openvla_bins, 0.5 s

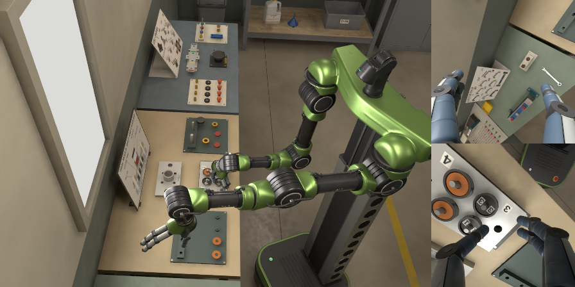R 16 203 2044, -2 68 73, 68 55 -48, 47, tips 0 -33 145, 12 31 147, -12 31 147. L -164 331 1338, -51 68 53, 79 12 60, 126, tips 0 75 145, 12 -74 147, -12 -74 147. Base. Camera 2561, 4 -68 -73

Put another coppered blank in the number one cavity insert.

124 199 64 129 127 129 95 128 128 128 128 128 128 128 128 128 128 128 128 128 128 128 255 128 128 128 128 128 128 128 128 128 128 128 128
